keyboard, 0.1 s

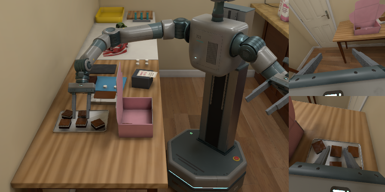R -319 837 1227, -1 77 -64, -100 0 1, 57. L 467 661 1048, -80 50 -32, -28 15 95, 128. Base. Camera 1708, 0 51 86, 100 1 0

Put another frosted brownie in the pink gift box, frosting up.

R> f4 x2
